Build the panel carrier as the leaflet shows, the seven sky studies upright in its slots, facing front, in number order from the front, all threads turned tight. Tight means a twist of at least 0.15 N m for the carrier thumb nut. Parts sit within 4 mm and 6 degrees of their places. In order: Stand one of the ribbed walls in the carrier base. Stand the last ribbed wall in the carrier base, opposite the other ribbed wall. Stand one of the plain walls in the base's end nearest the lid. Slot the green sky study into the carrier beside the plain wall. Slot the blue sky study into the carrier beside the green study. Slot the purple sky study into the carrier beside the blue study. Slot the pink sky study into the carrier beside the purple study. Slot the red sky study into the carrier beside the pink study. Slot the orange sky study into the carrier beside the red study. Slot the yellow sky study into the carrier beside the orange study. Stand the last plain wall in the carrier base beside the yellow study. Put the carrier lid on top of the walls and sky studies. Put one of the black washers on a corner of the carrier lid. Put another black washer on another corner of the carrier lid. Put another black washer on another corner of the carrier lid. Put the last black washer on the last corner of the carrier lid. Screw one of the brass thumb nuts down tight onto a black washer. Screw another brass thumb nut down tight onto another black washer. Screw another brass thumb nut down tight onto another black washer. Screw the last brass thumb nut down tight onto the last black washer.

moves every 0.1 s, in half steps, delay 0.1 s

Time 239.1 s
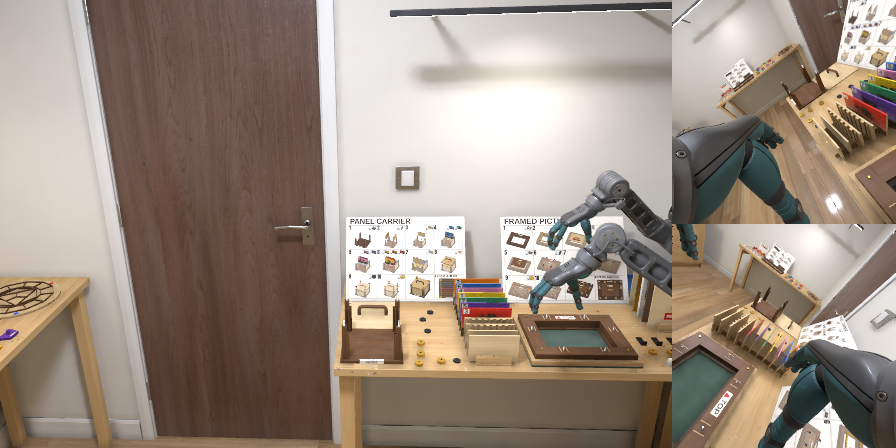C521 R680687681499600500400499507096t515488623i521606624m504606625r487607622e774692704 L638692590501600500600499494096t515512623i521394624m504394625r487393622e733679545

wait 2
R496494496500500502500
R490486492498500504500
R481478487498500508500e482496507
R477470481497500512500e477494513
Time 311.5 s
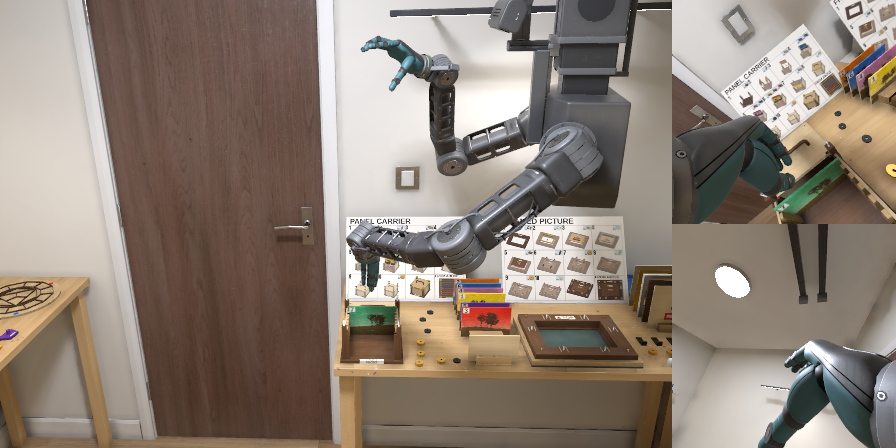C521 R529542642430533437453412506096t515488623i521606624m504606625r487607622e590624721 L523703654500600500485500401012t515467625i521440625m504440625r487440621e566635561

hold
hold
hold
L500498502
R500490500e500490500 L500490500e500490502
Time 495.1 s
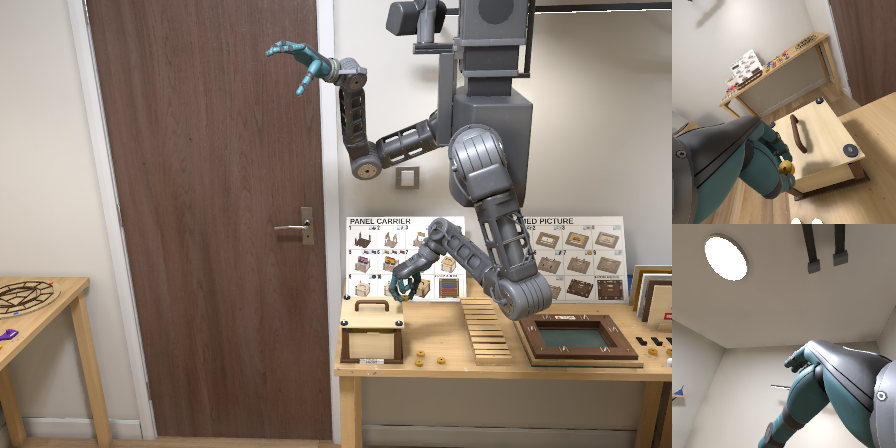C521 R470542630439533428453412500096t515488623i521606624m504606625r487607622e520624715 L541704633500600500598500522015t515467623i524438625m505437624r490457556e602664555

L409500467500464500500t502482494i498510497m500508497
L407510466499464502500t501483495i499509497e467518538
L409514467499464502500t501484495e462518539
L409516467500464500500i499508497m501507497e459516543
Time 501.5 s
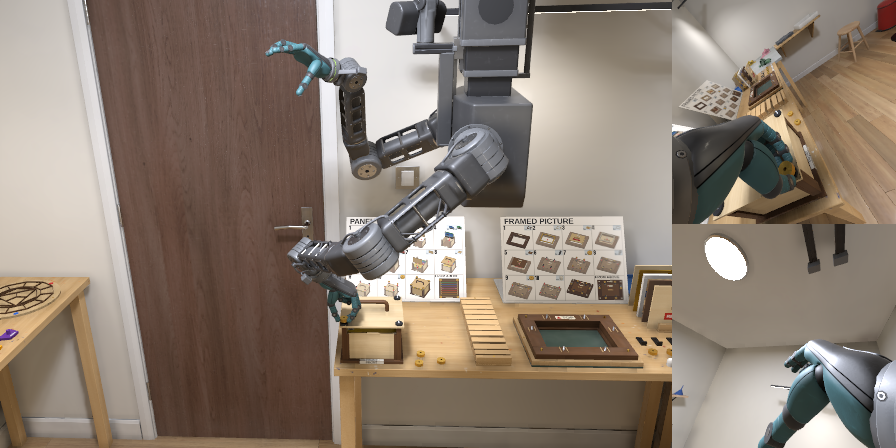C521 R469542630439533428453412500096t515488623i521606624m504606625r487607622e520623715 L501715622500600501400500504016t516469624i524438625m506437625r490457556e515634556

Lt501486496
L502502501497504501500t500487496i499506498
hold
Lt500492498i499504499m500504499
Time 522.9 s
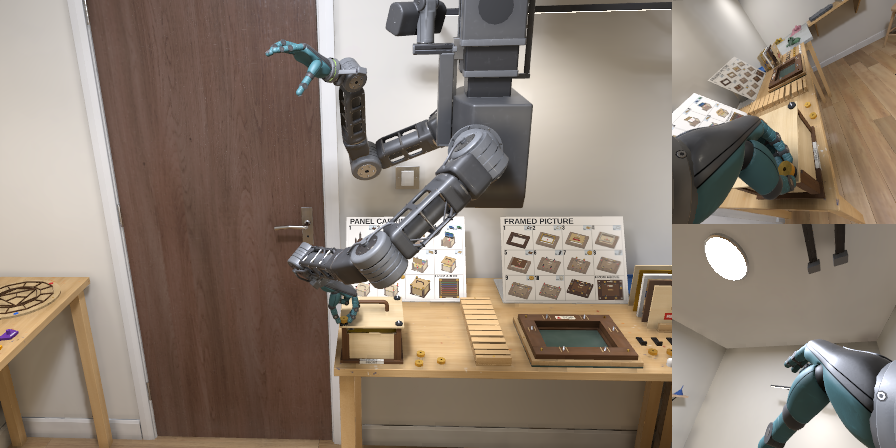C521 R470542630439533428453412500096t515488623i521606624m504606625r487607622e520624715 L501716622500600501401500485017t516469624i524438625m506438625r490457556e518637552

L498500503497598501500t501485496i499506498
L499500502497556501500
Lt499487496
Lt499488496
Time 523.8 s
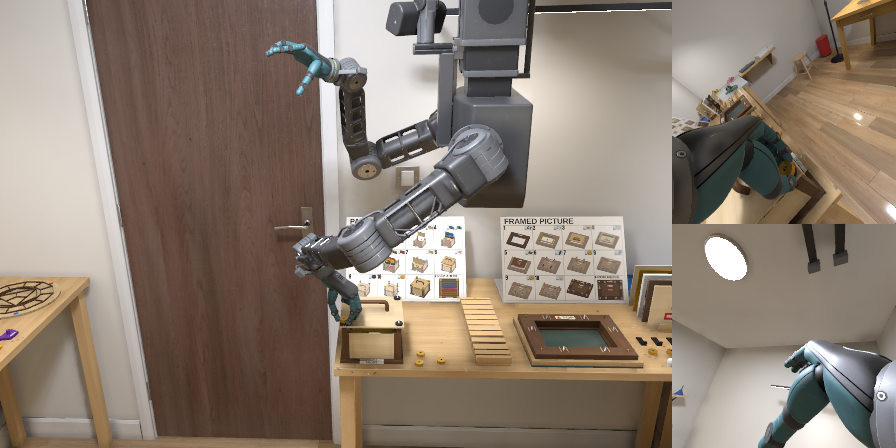C521 R470542630439533428453412500096t515488623i521606624m504606625r487607622e520624715 L501716623500600500404500528018t516470624i524437625m506437625r490457556e514634560

L501498498501404498500t500504500i500496500m500496500e529508435
L502500497501388498500m500497500
L501500498503386499500t500501500
L501502498503386499500t500501500i500499500m500499500r500502504
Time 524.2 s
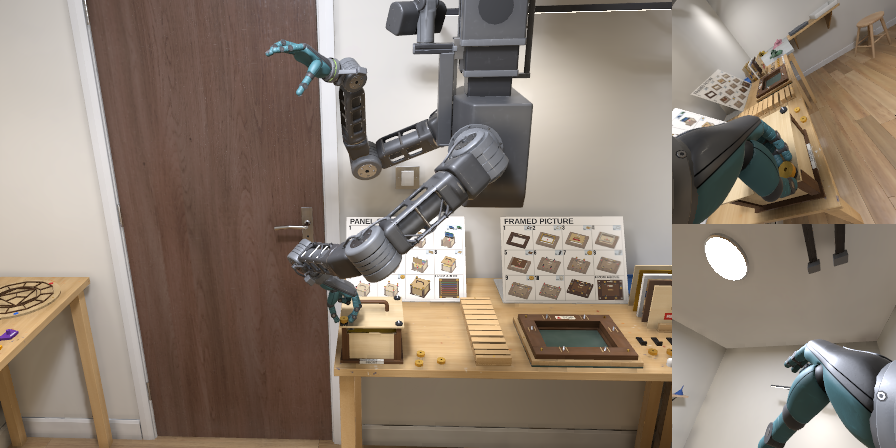C521 R470542630439533428453412500096t515488623i521606624m504606625r487607622e520623715 L501715622500600499404500471026t516473624i524433626m506433625r490457556e519635550

L502502497503386499500t499501500r500503506e559498412
L501500498502388501500r500503507
L503498499502392501500r500501506
L503500502504400501500e568508449
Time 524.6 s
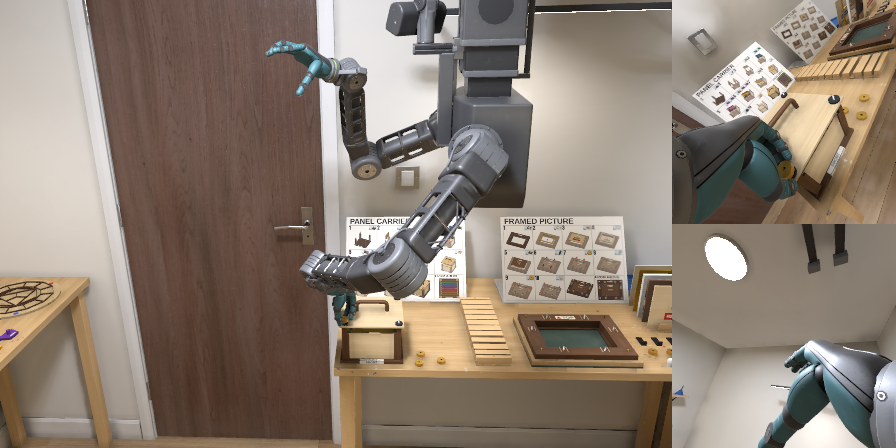C521 R470542630439533428453412500096t515488623i521606624m504606625r487607622e520624715 L501716622500600499456499410028t515474624i524432626m506432625r490460562e531636532

L503500502504406501500e586536466
L503500502502410501500r500499501e596554483
L503502502502414501500
L502500501502414501500r500500501
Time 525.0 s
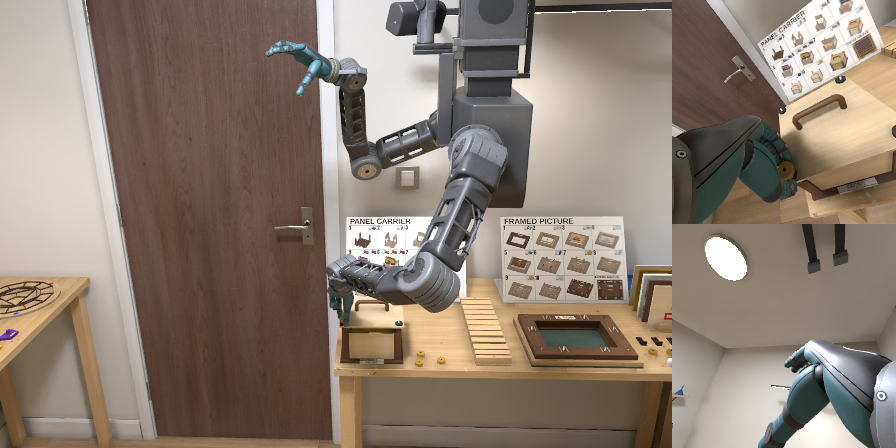C521 R470542630439533428453412500096t515488623i521606624m504606625r487607622e520624715 L501716622501600499524499403028t515475624i524432626m506432625r490460565e547642525

L501500503502408501500e596566533
L501500503501400503500
L502500501499392502500
L498500499499386502500
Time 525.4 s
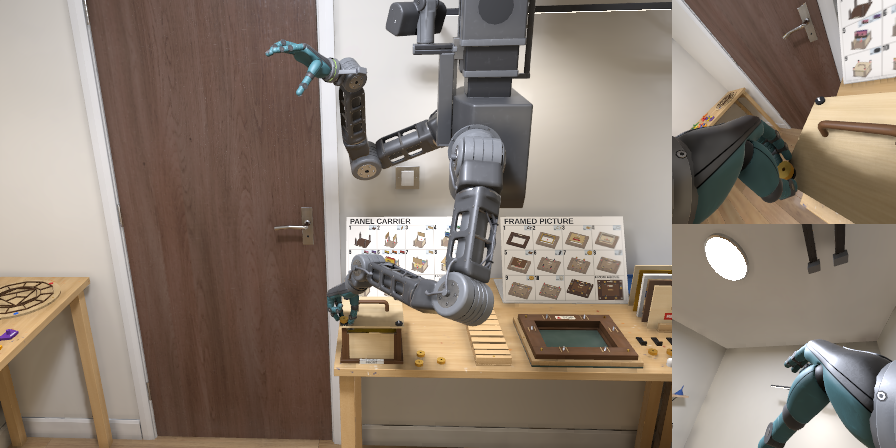C521 R470542630439533428453412499096t515488623i521606624m504606625r487607622e520623715 L502716623501600501579500439028t515475624i524432626m506432625r490460566e566654531

L497500501499384502500e580564628
L499500502499384502500t500497500i499504500m500504500
L499500502497384501500t500496500i499506500m500505500e518536630
L502500504498388499500t500496500m500505500e475522606
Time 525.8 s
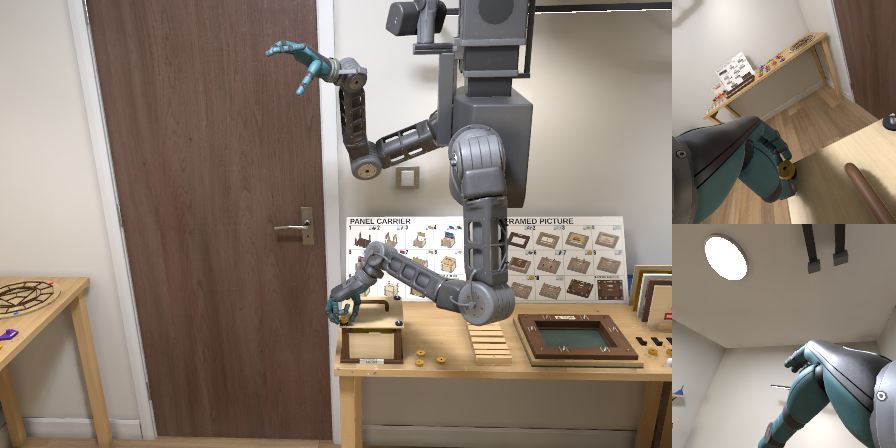C521 R470542630439533428453412499096t515488623i521606624m504606625r487607622e520623715 L501716623500600501596499527025t515473624i524434626m506434625r490460566e584669562

L499496502497424501500t500496501i500501500m500501500e466510564
L502498501497472501500t500495499i500504499m500504498r500500499
L503500499497530501500t501486495i499508497m500508496r500500497
L501502498498580499500t502482493i498511496m500510495e501484412
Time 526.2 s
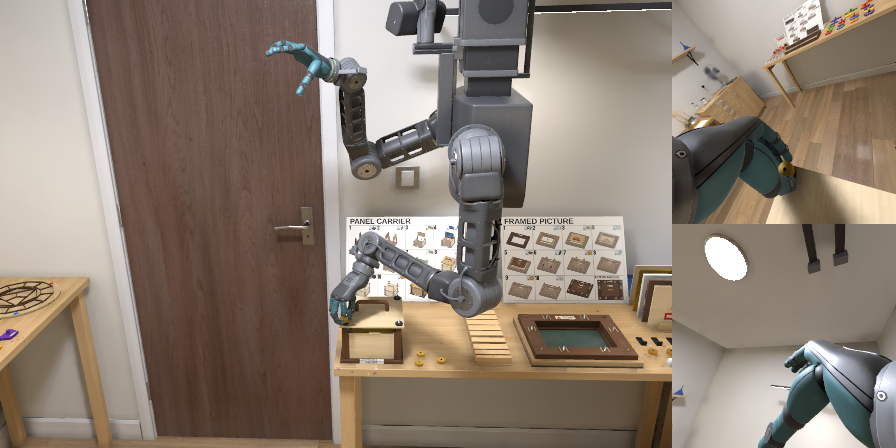C521 R470542630439533428453412500096t515488623i521606624m504606625r487607622e520623715 L501716623500600500576500565020t515470625i524436626m506435626r490460566e580671570

L501502498500608500500t501485495m500508497r500500497
L503500499500614500500t501482494i498511497m500509497r500500497
L503500499500614500500t501479492i498512496m499510496e442442367
L502500501500614500500r500500497
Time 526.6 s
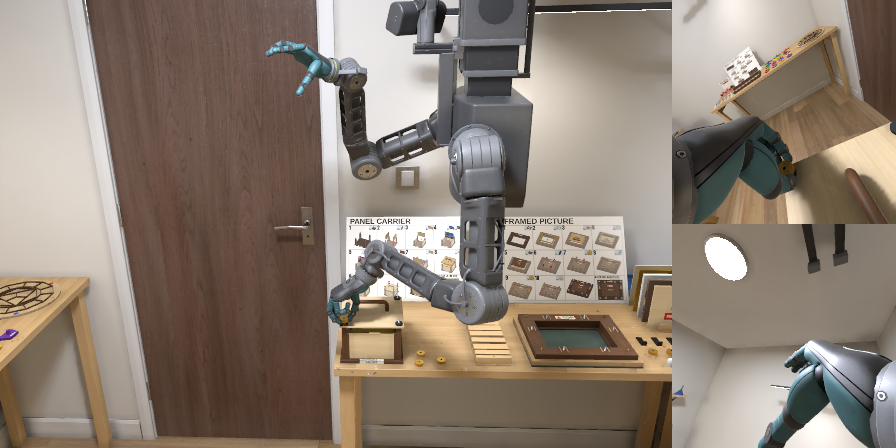C521 R470542630439533428453412500096t515488623i521606624m504606625r487607622e520624715 L501716623500600499600500492016t516468623i524437625m506437625r490460562e574662541

L502500501500612500500t501481493i498511496r500499497
L502500501501608498500m501509496
L503500499501600498500t500482494m501509497r500499497
L501500498501590498500t500483494i499510497m501508497r500499498
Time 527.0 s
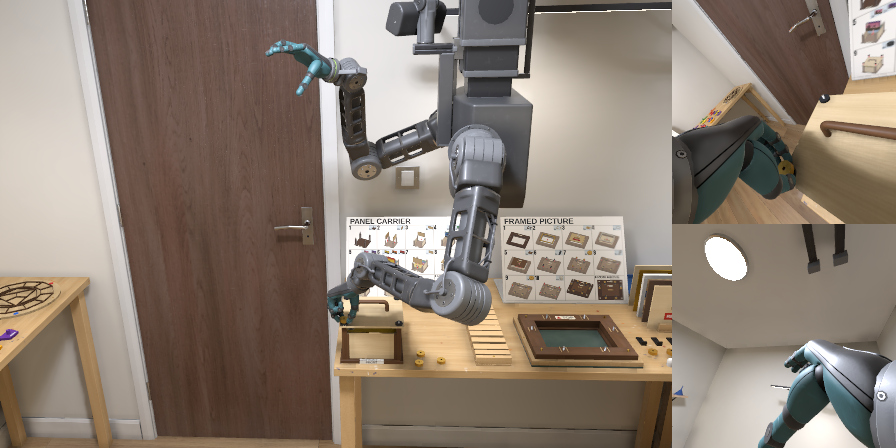C521 R469542630439533428453412500096t515488623i521606624m504606625r487607622e520624715 L501716622500600499564499423016t516468623i524438625m506437624r490459558e555646525

L501500498501584498500t500484494i499509497r500499498
L500500500500582500500t501485495i498508497m500508497r500499499
L500500500498580499500t501486495m500507497r500499499
L500500500498584499500
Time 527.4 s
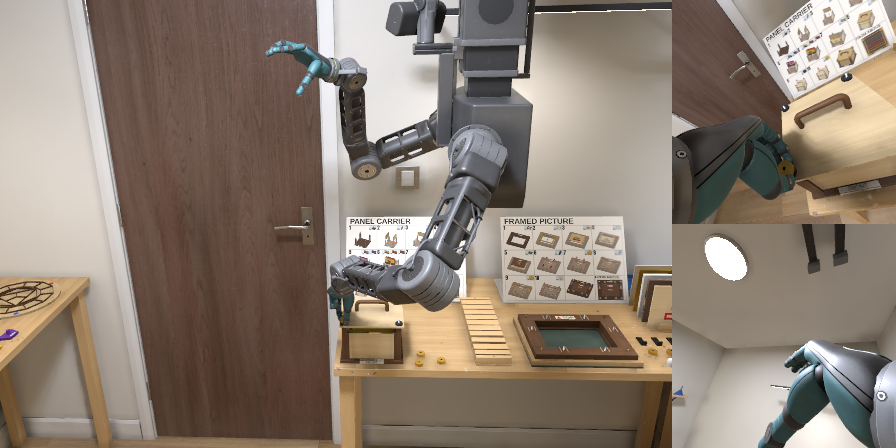C521 R470542630439533428453412500096t515488623i521606624m504606625r487607622e520624715 L501716622499600499508499400016t515468623i524438625m506437625r490458556e540637525

L500500500499596497500t501485495i499509497m500508497
L500500500499608497500t501482494i499511497m500509497
L499500502498612499500t501480493m500510496
L499500502500614500500
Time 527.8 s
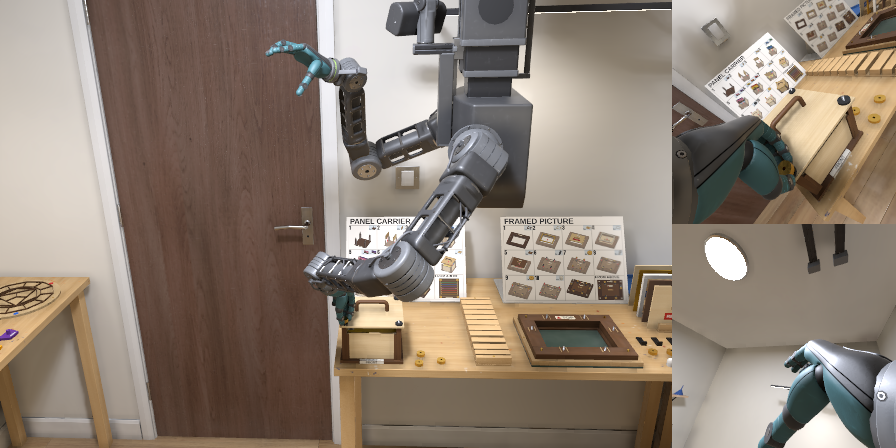C521 R470542630439533428453412500096t515488623i521606624m504606625r487607622e520624715 L501716622500600500449500414016t515468623i524438625m506437625r490457556e531637534

L499500502500614500500t501481493m500509496
L499500502497614501500
L501500503496614502500t501483494i498508497m500507497e446478587
L501500503497608501500t501484494
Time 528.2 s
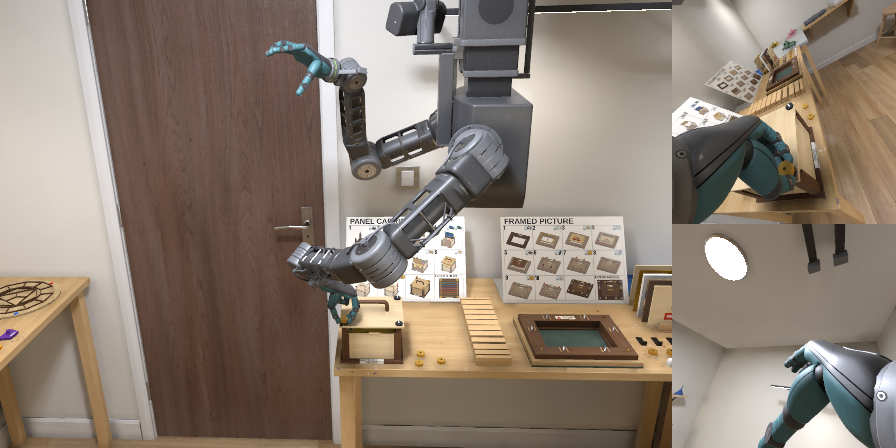C521 R470542630439533428453412500096t515488623i521606624m504606625r487607622e520624715 L501716622500600501402500479016t515468623i525439625m506438625r490457556e519637551

L499500502499568502500t500484495m500506498
L499500502499526502500
L500498500t499483494i498509497m500507497
hold
